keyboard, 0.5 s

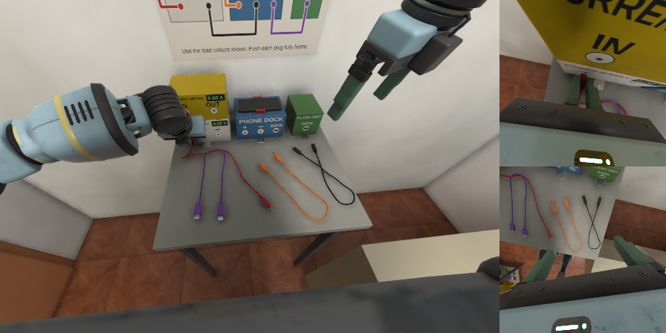R 191 171 278, -9 98 16, 86 0 51, 110. L -181 385 415, -7 84 53, 99 1 10, 11. Base. Head -5 52. Camera 426, 0 79 62, 100 0 0

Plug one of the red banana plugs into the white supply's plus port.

L> d1 s3 z10
